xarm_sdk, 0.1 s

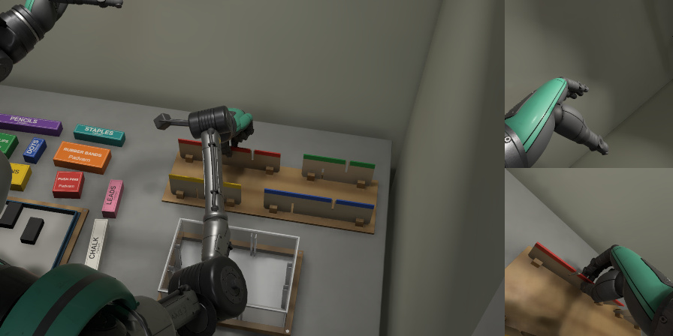R 659 -77 64, 8 -12 -99, 96 29 4, 0, tips 15 38 124, 24 53 126, 6 53 125, -10 40 66, -21 39 60. L 502 33 555, 58 -81 12, -78 -59 -23, 96, tips 15 12 123, 21 -106 124, 4 -106 125, -13 -107 122, -28 -104 102. Camera -200 -545 1158, 58 28 -76, 45 -89 2
right.set_servo_cartesian([659.5, -76.5, 63.9, 177.7, 7.6, 106.3])
right.set_gripper_position(2)
right.move_thumb(15.1, 38.0, 124.3)
right.move_index(24.0, 53.0, 125.7)
right.move_middle(6.4, 53.4, 125.3)
right.move_ring(-9.6, 40.3, 66.2)
right.move_little(-21.2, 38.9, 59.7)
left.set_servo_cartesian([501.6, 32.5, 555.3, -62.9, -75.0, -170.8])
left.set_gripper_position(850)
left.move_thumb(15.1, 12.0, 123.1)
left.move_index(21.1, -105.6, 124.2)
left.move_middle(4.0, -106.2, 125.3)
left.move_ring(-12.6, -106.9, 121.5)
left.move_little(-28.1, -104.4, 102.2)

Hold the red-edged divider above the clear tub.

right.set_servo_cartesian([658.8, -76.9, 68.0, 177.7, 7.6, 106.3])
right.set_gripper_position(0)
right.move_thumb(16.0, 42.7, 122.6)
right.move_index(22.9, 49.3, 124.3)
right.move_middle(6.3, 50.0, 123.7)
right.move_ring(-9.6, 40.3, 63.2)
right.move_little(-21.2, 38.9, 57.8)
